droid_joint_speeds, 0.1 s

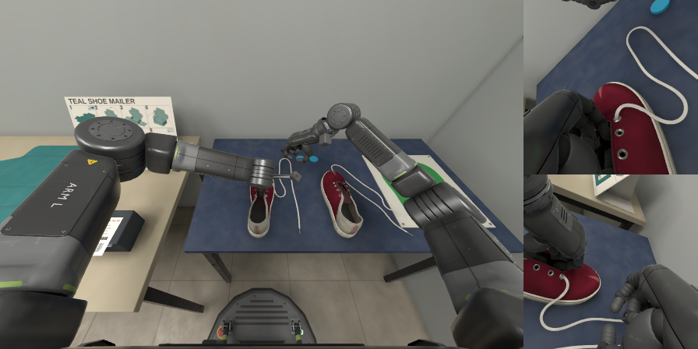R joints 65 32 -52 80 81 -75 -25, 557 -121 152, -7 3 -100, 47 88 0, 6, tips 17 32 106, 18 62 108, 6 43 74, -10 40 66, -21 39 59. L joints 93 12 -114 96 50 -71 97, 494 1 62, -5 7 -100, -100 -1 5, 3, tips 17 -34 106, 18 -60 108, 6 -43 74, -10 -40 66, -22 -39 60. Torso joints 276. Base. Head 0 46. Camera 100 -1 603, 66 0 -75, 0 -100 0

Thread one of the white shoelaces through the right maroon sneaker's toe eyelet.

[0.00, 0.00, 0.00, 0.01, 0.00, 0.00, 0.01, 0.94, 0.000, 0.000, 0.000, 0.000, 0.000, 0.000, 0.000, 0.000, 0.000, 0.000, 0.000, 0.000, 0.000, 0.000, 0.000, 0.00, 0.00, 0.00, 0.01, 0.00, 0.00, 0.01, 1.00, 0.000, 0.000, 0.000, 0.000, 0.014, -0.002, 0.000, 0.000, 0.000, 0.000, 0.000, 0.000, 0.000, 0.000, 0.000, 0.000, 0.000, 0.000, 0.00, 0.00, 0.00]
